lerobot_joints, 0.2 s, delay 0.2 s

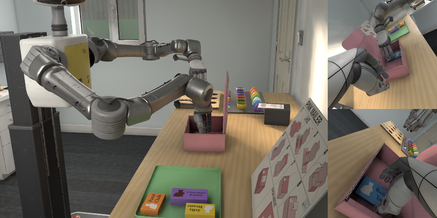R joints 57 41 -51 98 88 -65 -36, 649 -62 886, 9 3 -100, -4 100 3, 66, tips 12 9 134, 25 91 135, 7 91 135, -11 92 131. L joints 52 70 -42 119 97 -53 -14, 602 195 1002, 7 -16 -98, -37 91 -18, 6, tips 17 -39 134, 25 -61 135, 7 -61 136, -11 -62 131. Torso joints 693. Base. Camera 755 -1296 1347, -20 94 -28, 98 20 -3
{"right_j1.pos": 57.1, "right_j2.pos": 41.3, "right_j3.pos": -50.9, "right_j4.pos": 98.2, "right_j5.pos": 87.7, "right_j6.pos": -65.2, "right_j7.pos": -36.3, "right_grip.pos": 64, "right_thumb_x.pos": 11.8, "right_thumb_y.pos": 9.1, "right_thumb_z.pos": 134.2, "right_index_x.pos": 25.1, "right_index_y.pos": 91.2, "right_index_z.pos": 135.3, "right_middle_x.pos": 6.6, "right_middle_y.pos": 91.1, "right_middle_z.pos": 135.3, "right_ring_x.pos": -11.0, "right_ring_y.pos": 91.6, "right_ring_z.pos": 131.3, "left_j1.pos": 52.0, "left_j2.pos": 69.7, "left_j3.pos": -42.5, "left_j4.pos": 118.7, "left_j5.pos": 96.8, "left_j6.pos": -53.1, "left_j7.pos": -13.6, "left_grip.pos": 6, "left_thumb_x.pos": 16.6, "left_thumb_y.pos": -39.1, "left_thumb_z.pos": 134.3, "left_index_x.pos": 25.3, "left_index_y.pos": -61.2, "left_index_z.pos": 135.3, "left_middle_x.pos": 6.7, "left_middle_y.pos": -61.4, "left_middle_z.pos": 135.8, "left_ring_x.pos": -11.4, "left_ring_y.pos": -61.8, "left_ring_z.pos": 131.2, "t1.pos": 693.3, "forward.pos": 0.0, "left.pos": 0.0, "turn_left.pos": 0.0}

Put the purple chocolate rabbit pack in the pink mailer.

{"right_j1.pos": 60.5, "right_j2.pos": 47.7, "right_j3.pos": -45.5, "right_j4.pos": 101.9, "right_j5.pos": 94.9, "right_j6.pos": -71.3, "right_j7.pos": -35.0, "right_grip.pos": 64, "right_thumb_x.pos": 11.8, "right_thumb_y.pos": 10.1, "right_thumb_z.pos": 134.2, "right_index_x.pos": 25.0, "right_index_y.pos": 91.2, "right_index_z.pos": 135.4, "right_middle_x.pos": 6.6, "right_middle_y.pos": 91.5, "right_middle_z.pos": 135.3, "right_ring_x.pos": -11.0, "right_ring_y.pos": 92.2, "right_ring_z.pos": 131.3, "left_j1.pos": 52.0, "left_j2.pos": 69.7, "left_j3.pos": -42.5, "left_j4.pos": 118.8, "left_j5.pos": 96.7, "left_j6.pos": -53.1, "left_j7.pos": -13.5, "left_grip.pos": 6, "left_thumb_x.pos": 16.4, "left_thumb_y.pos": -39.0, "left_thumb_z.pos": 134.5, "left_index_x.pos": 25.3, "left_index_y.pos": -61.0, "left_index_z.pos": 135.3, "left_middle_x.pos": 7.2, "left_middle_y.pos": -61.9, "left_middle_z.pos": 135.8, "left_ring_x.pos": -11.4, "left_ring_y.pos": -61.8, "left_ring_z.pos": 131.2, "t1.pos": 693.3, "forward.pos": 0.0, "left.pos": 0.0, "turn_left.pos": 0.0}
